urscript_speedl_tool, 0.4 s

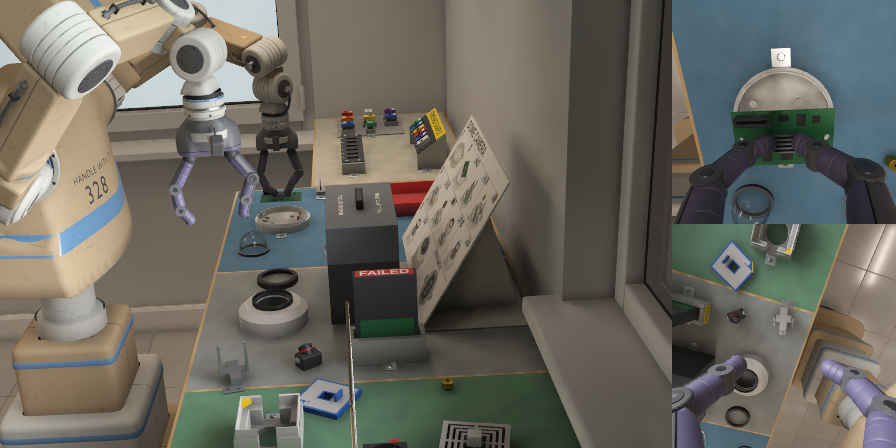R -206 477 1294, 0 100 0, -97 0 -25, 64, tips 0 -40 146, 0 40 147. L -164 683 1970, -1 100 0, 100 1 1, 12, tips 0 15 146, 0 -14 146. Base. Camera 1526, -2 36 93, 100 6 0

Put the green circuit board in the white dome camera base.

speedl(in_tool([0.000, 0.000, 0.000, 0.00, 0.00, 0.00]), a=5) # right
rq_move(125) # right
set_thumb([0.000, 0.000, 0.000]) # right
set_index([0.000, 0.000, 0.000]) # right
speedl(in_tool([-0.001, 0.000, 0.051, -0.01, -0.01, -0.01]), a=5) # left
rq_move(255) # left
set_thumb([0.000, 0.000, 0.000]) # left
set_index([0.000, 0.000, 0.000]) # left
set_base([0.000, 0.000, 0.000])
